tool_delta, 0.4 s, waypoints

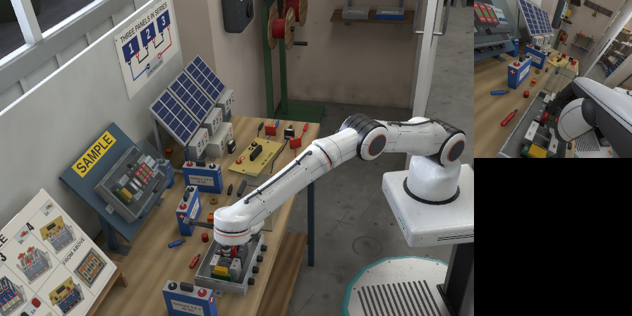R -115 1025 995, -21 97 12, 30 -5 95, 11, tips 21 48 176, 31 81 178, 8 80 177, -14 61 79, -31 60 72. Base. Camera 1102, -5 58 81, 100 9 0

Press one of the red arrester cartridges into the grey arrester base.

R504501483500500500506t500497500i500503500m499503500r500500500l501499500 B500500500
